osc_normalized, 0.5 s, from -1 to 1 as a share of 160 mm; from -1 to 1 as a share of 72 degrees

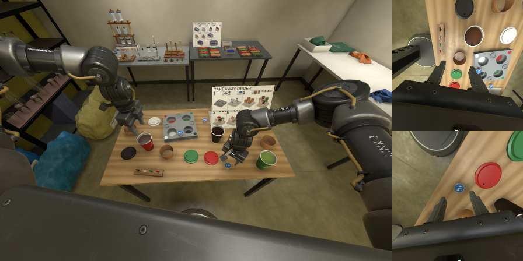R 445 -125 128, 0 -1 -100, 51 86 -1, 55. L 452 329 310, 1 0 -100, 100 -3 1, 55. Base. Camera 122 12 777, 60 9 -79, 15 -99 0

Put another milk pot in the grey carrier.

[0.058, -0.027, -0.370, 0.002, -0.001, -0.053, 0.01, -0.007, 0.005, 0.006, 0.000, 0.000, 0.000, 0.00, 0.000, 0.000, 0.000]
